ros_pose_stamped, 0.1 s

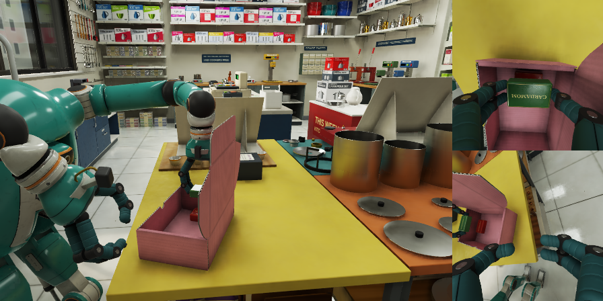R 535 -265 983, 39 43 -81, 19 -90 -39, 36, tips 0 -27 129, 12 26 130, -12 26 131. L 557 84 917, 0 1 -100, 100 0 0, 65, tips 0 43 145, 12 -39 146, -12 -38 146. Base. Camera 798 -637 1254, -23 93 -29, 97 24 0
right_pose: {position: {x: 0.5353, y: -0.2651, z: 0.9832}, orientation: {x: -0.950, y: -0.051, z: -0.219, w: 0.216}}
right_gripper: {position: 0.0360}
right_thumb: {thumb_x: 0.0000, thumb_y: -0.0272, thumb_z: 0.1294}
right_index: {index_x: 0.0115, index_y: 0.0258, index_z: 0.1303}
right_middle: {middle_x: -0.0115, middle_y: 0.0260, middle_z: 0.1305}
left_pose: {position: {x: 0.5573, y: 0.0836, z: 0.9169}, orientation: {x: -0.708, y: -0.706, z: -0.003, w: 0.006}}
left_gripper: {position: 0.0646}
left_thumb: {thumb_x: 0.0000, thumb_y: 0.0434, thumb_z: 0.1453}
left_index: {index_x: 0.0115, index_y: -0.0385, index_z: 0.1464}
left_middle: {middle_x: -0.0115, middle_y: -0.0381, middle_z: 0.1463}
base: {forward: 0.0000, left: 0.0000, turn_left: 0.000}

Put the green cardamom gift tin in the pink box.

right_pose: {position: {x: 0.5352, y: -0.2649, z: 0.9839}, orientation: {x: -0.950, y: -0.051, z: -0.219, w: 0.216}}
right_gripper: {position: 0.0359}
right_thumb: {thumb_x: 0.0000, thumb_y: -0.0273, thumb_z: 0.1302}
right_index: {index_x: 0.0115, index_y: 0.0255, index_z: 0.1301}
left_pose: {position: {x: 0.5574, y: 0.0835, z: 0.8810}, orientation: {x: -0.709, y: -0.705, z: -0.003, w: 0.004}}
left_gripper: {position: 0.0496}
left_thumb: {thumb_x: 0.0000, thumb_y: 0.0266, thumb_z: 0.1431}
left_index: {index_x: 0.0115, index_y: -0.0255, index_z: 0.1444}
left_middle: {middle_x: -0.0115, middle_y: -0.0251, middle_z: 0.1443}
base: {forward: 0.0000, left: 0.0001, turn_left: 0.000}
